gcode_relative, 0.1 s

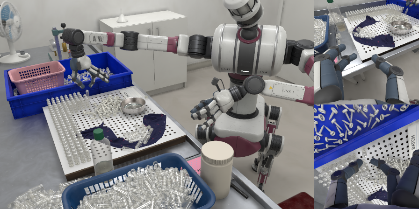R 526 -702 115, -5 7 -100, -42 90 9, 18, tips 0 -19 145, 23 103 129, 0 17 146, -23 103 129. L 658 -152 115, 34 -83 -44, -94 -33 -10, 36, tips 0 22 145, 23 -58 147, 0 -32 147, -23 -88 140. Camera 1611 30 676, -83 -29 -48, -31 95 -4

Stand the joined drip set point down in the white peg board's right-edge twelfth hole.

T1 G91 G1 X-1.6 Y4.4 Z10.0 A-2.2 B-1.5 C0.0 S18.5
